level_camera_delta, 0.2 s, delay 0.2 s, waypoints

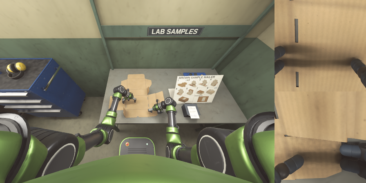R 171 885 311, -11 99 0, 99 11 4, 48, tips 0 -31 129, 12 34 130, -12 34 130. L -81 869 419, 0 100 1, 100 0 3, 101, tips 0 57 146, 12 -60 146, -12 -63 146. Base. Head 0 58. Camera 887, 0 85 53, 100 0 0

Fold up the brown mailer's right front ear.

R493499499498500516487t500500500i500494501m500493501 L501508497499501500498t500501500i500503501m500506501 B500500500 E502500
